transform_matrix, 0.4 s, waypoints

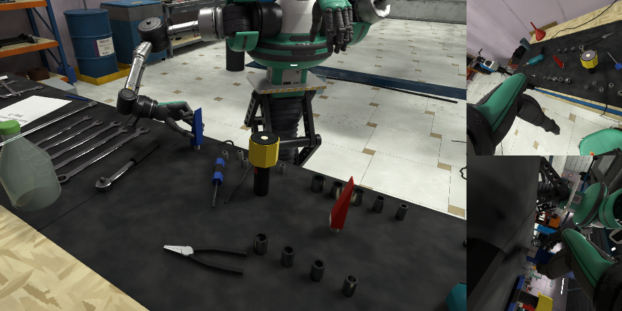R 266 -406 57, 63 63 -44, -71 70 -1, 28, tips 13 26 124, 23 68 125, 7 68 125, -10 43 56, -22 42 51. L 358 -69 332, 0 0 -100, -100 0 0, 96, tips 15 12 123, 21 -106 124, 4 -106 125, -13 -107 122, -28 -104 102. Camera 1126 -479 508, -83 19 -53, 22 98 1
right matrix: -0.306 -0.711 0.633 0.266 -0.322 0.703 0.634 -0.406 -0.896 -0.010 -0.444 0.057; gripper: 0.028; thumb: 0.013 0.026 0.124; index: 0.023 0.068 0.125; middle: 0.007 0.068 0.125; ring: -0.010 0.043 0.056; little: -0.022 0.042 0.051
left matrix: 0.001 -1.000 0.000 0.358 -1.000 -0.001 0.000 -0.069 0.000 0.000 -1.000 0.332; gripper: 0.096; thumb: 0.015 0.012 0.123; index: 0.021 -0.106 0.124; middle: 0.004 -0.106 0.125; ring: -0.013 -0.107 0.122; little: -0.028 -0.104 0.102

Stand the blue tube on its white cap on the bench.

right matrix: -0.312 -0.711 0.630 0.267 -0.324 0.703 0.633 -0.406 -0.893 -0.006 -0.450 0.054; gripper: 0.030; thumb: 0.013 0.024 0.124; index: 0.024 0.070 0.125; middle: 0.006 0.070 0.124; little: -0.021 0.041 0.052
left matrix: 0.001 -1.000 0.000 0.358 -1.000 -0.001 -0.001 -0.069 0.001 0.000 -1.000 0.332
